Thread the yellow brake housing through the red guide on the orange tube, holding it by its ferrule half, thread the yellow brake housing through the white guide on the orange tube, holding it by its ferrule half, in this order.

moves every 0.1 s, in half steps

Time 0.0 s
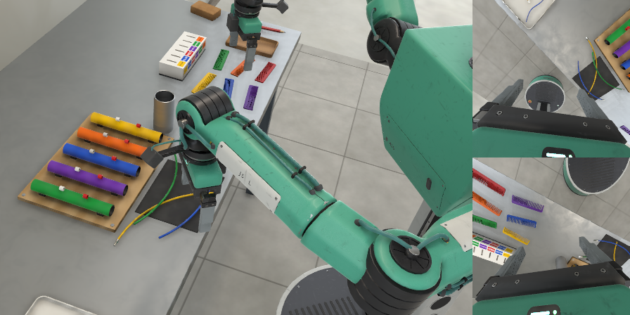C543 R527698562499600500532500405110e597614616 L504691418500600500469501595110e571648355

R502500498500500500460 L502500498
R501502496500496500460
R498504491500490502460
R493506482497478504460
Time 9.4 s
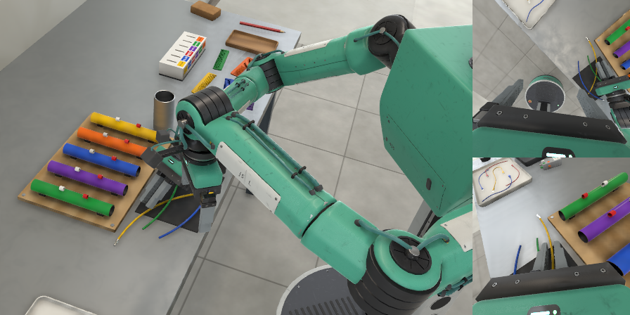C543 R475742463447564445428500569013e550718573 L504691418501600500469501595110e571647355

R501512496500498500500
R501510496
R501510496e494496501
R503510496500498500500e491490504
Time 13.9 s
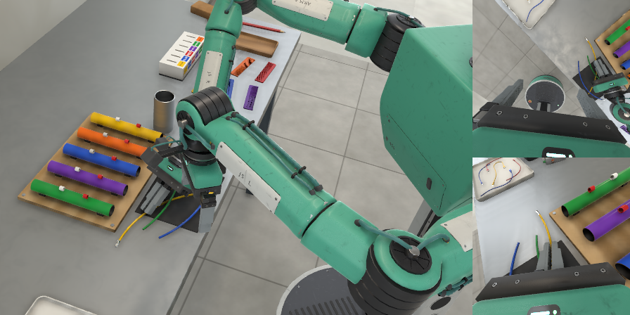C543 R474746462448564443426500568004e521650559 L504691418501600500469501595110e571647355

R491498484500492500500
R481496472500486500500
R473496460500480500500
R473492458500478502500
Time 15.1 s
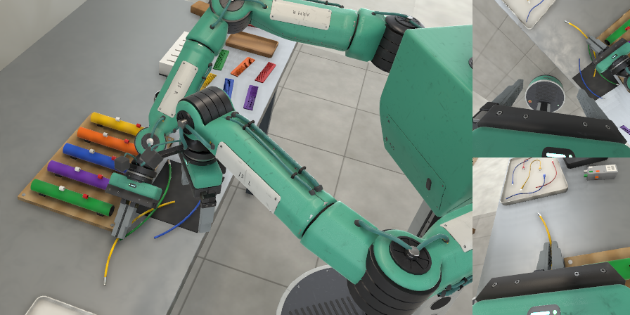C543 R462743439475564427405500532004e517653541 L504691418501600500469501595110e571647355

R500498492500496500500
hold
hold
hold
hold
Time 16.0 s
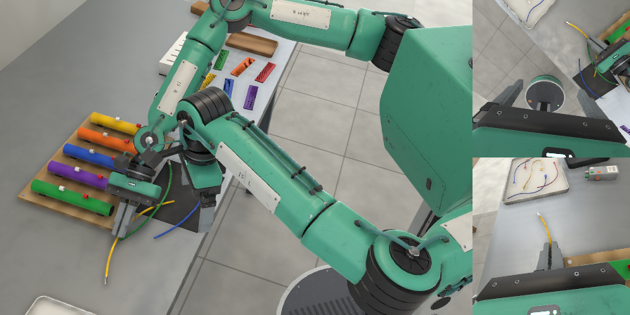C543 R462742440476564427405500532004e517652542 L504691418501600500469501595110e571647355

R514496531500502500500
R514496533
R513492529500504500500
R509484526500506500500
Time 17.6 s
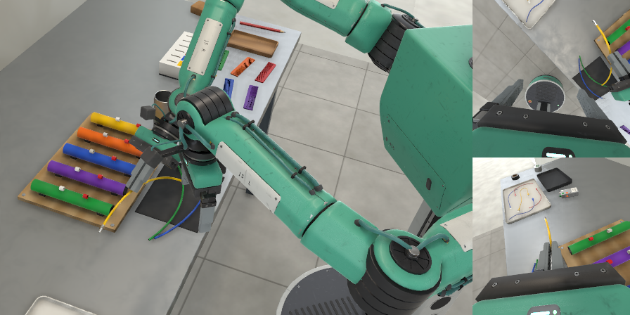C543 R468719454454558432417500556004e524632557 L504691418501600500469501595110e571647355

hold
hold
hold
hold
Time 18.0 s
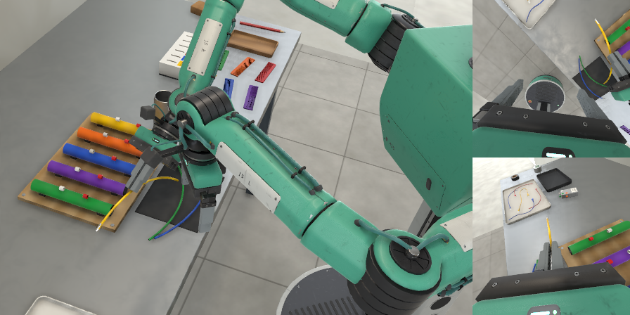C543 R467720454454558432417501556004e523632557 L504691418501600500469501595110e571647355

hold
hold
hold
hold
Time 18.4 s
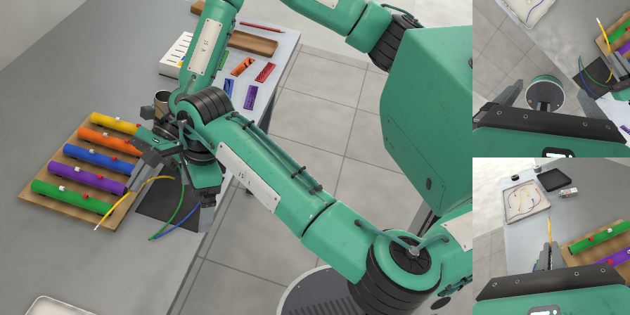C543 R467720454454558432417501556004e523632557 L504691418501600500469501595110e571647355

hold
R506500509500502502500
R512498523502506502500
R522498545502510502500
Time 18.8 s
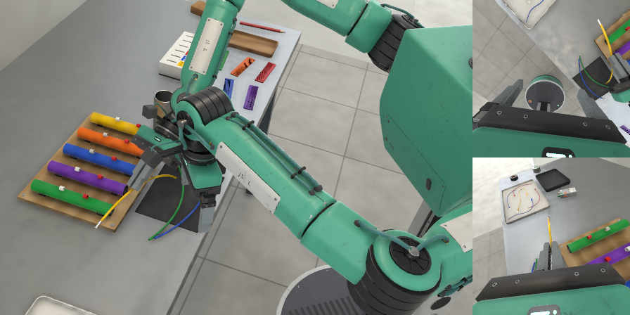C543 R468720456452557433418500558004e524632559 L504691418501600500469501595110e571647355

R531500563500514500500e522498553
R537502581500516500500e532510577
R541500592500520500500e541526593
R545500596500520500500e552540608
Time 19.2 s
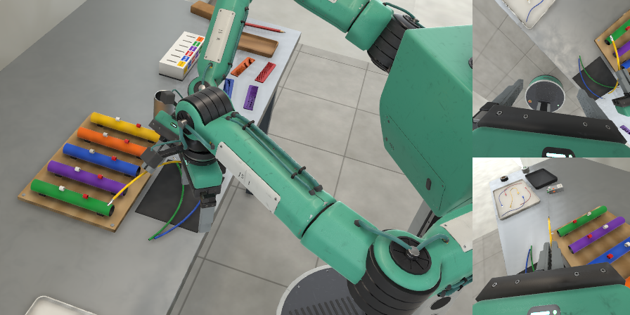C543 R475719472445557439426499567004e531633574 L504691418501600500469501595110e571647355

R545502596500522498500e560552609
R545502594500520498500e569560605
R543500592502520500500e575562596
R541502585502518500500e579560589
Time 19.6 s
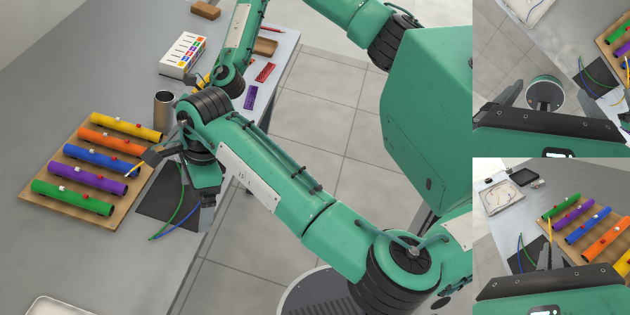C543 R484720492437558449437500577004e545645597 L504691418501600500469501595110e571648355

R533500572500516500500e570550569
R525502552500512500500e552538545
R516500532500508500500
R508500514
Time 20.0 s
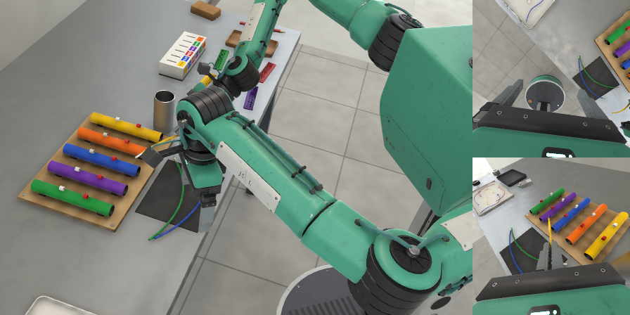C543 R490720504433559455444500583004e557653608 L504691418501600499469501595110e571648355

R504500503
hold
hold
R502502498500504502500
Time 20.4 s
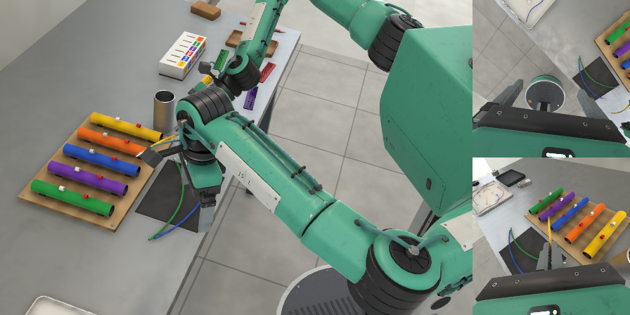C543 R490720504433559455444500583004e557653609 L504691418501600500469501595110e571648355

R502504498497508504500e496516499
R502510498494514509500
R502514498494520511500
R503514496493526513500
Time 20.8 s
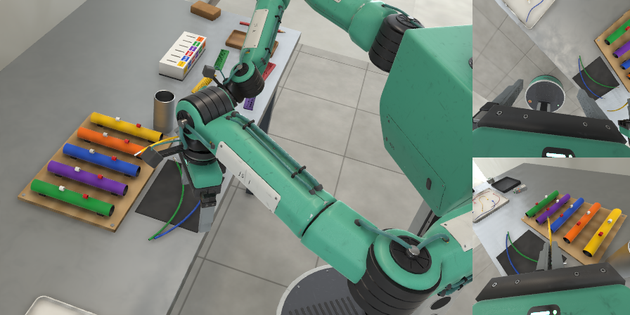C543 R490722504427555459450500587004e555657607 L504691418501600499469501595110e571648355

R503514496493528513500
R505518497496530509500
R502520498499530506500
R502522500500530502500
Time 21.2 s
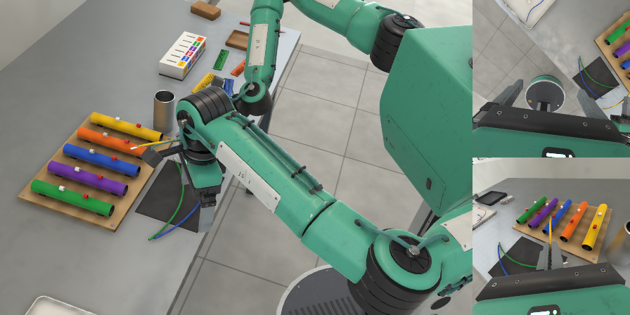C543 R490725504416548473469500595004e547661600 L504691418501600499469501595110e571648355

R502522500500530500500
R502520500500526500500
R502522500500520500500
R502524500500516500500
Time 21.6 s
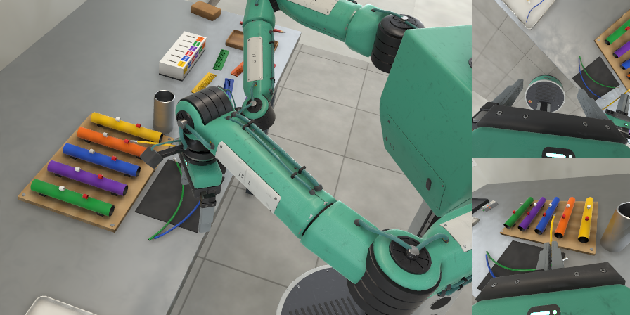C543 R490730504412548491490500599004e540665593 L504691418501600499469501595110e571648355

R504522501500512500500
R504520499500510500500
R502518498500510500500
R502516498500508500500
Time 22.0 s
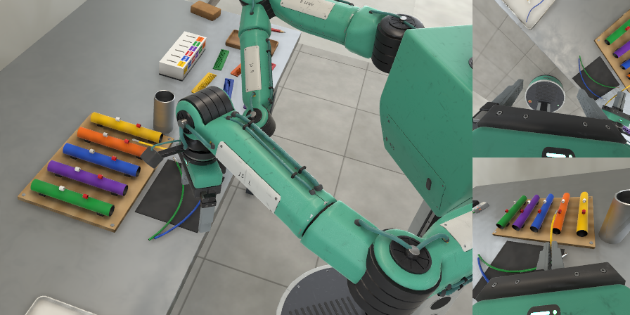C543 R490734504412547498498500600004e537669588 L504691418501600499469501595110e571648355

R502510500
R502504500
hold
hold
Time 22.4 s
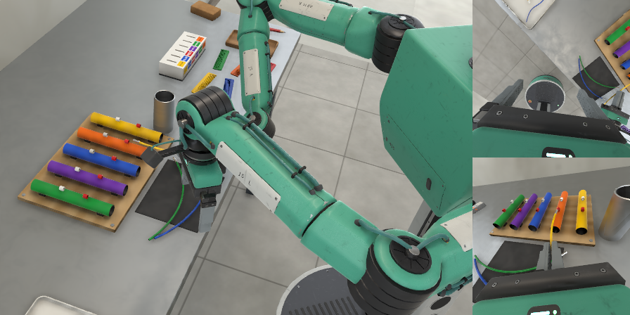C543 R490736504412548500499500600004e536670587 L504691418501600500469501595110e571648355

R500500502500500498500
R495500503501498494500
R495500505500498492500
R495502503500498492500
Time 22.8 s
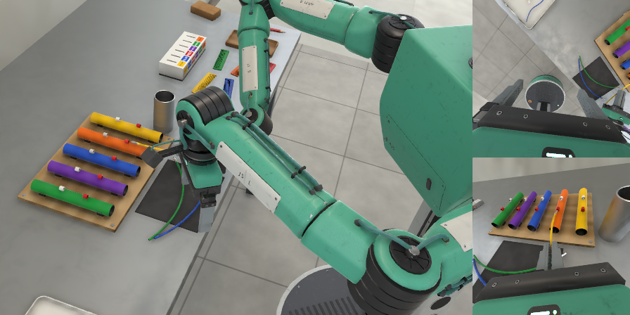C543 R489736505414551499499500600004e537668588 L504691418501600500469501595110e571648355

R497502504499498494500
hold
hold
hold
R500500498502500502500
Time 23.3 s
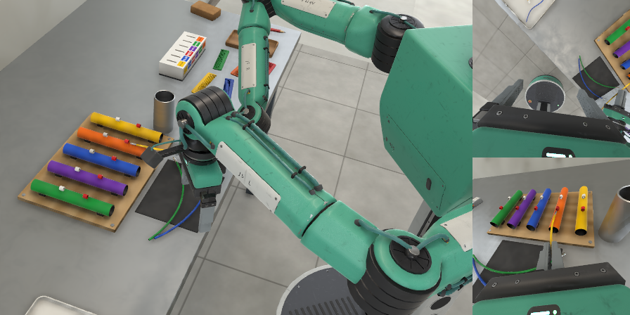C543 R488736505415553498498500600004e538667589 L504691418501600500469501595110e571648355

R500500498501500504500
R500500500
hold
hold
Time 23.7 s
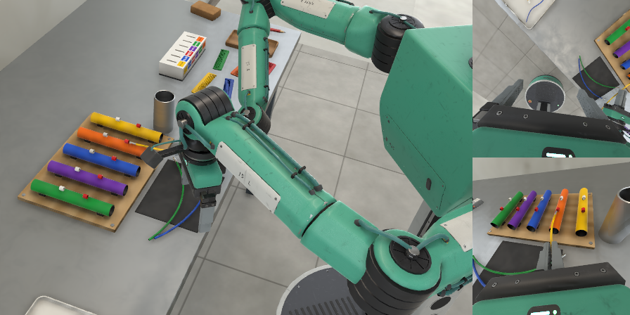C543 R488736505414552498498500600004e537668589 L504691418501600500469501595110e571648355

hold
R502500500500500498500
R500500500
hold
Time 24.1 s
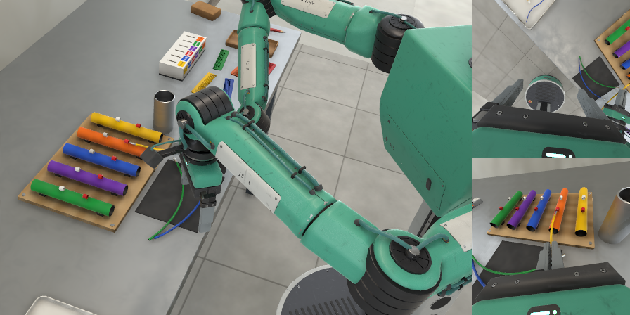C543 R488736505415553498498500600004e538667589 L504691418501600500469501595110e571648355

hold
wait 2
R500500500
R496502499
R494502501
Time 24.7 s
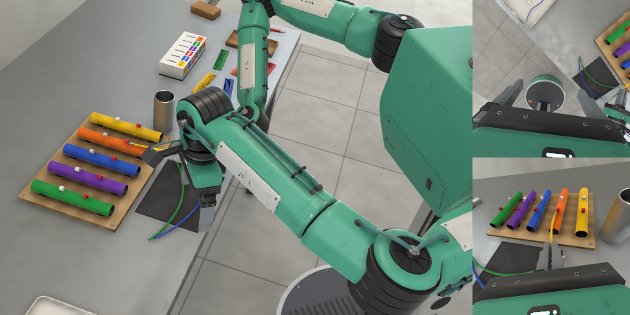C543 R487736505415553498498500600004e538667589 L504691418501600500469501595110e571648355

R495500503
R495500503
R493500503
R491502502
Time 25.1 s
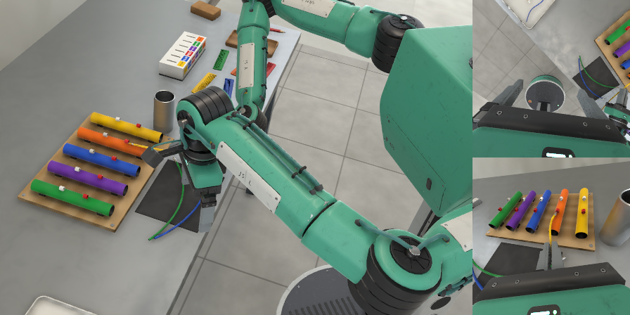C543 R486736506415553498498500600004e538667589 L504691418501600500469501595110e571648355

R491500504500500500500
R504500499
hold
hold
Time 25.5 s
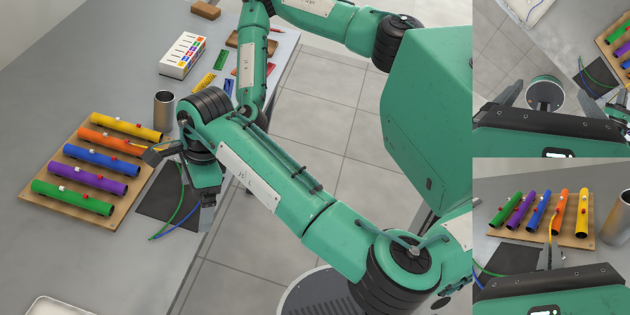C543 R486736506415553498497500600004e538667590 L504691418501600500469501595110e571648355

hold
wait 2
R504500501
R506500499500500502500
R506500499
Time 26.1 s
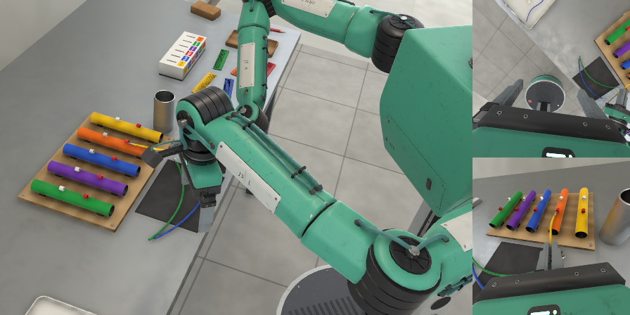C543 R487736506415553498497500600004e538667590 L504691418501600500469501595110e571648355

R506500499500500502500
hold
R504502501
hold
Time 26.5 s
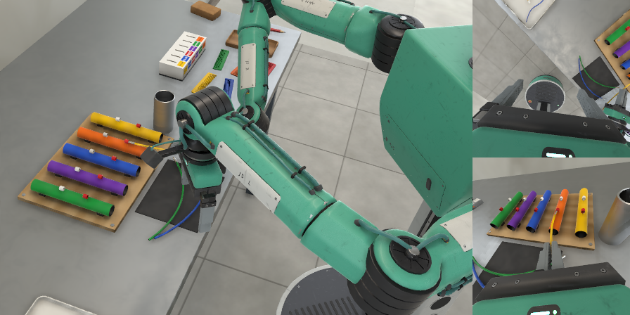C543 R487736506415552498497500600004e538668590 L504691418501600500469501595110e571648355

hold
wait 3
R500500500
R496500501
R493500503
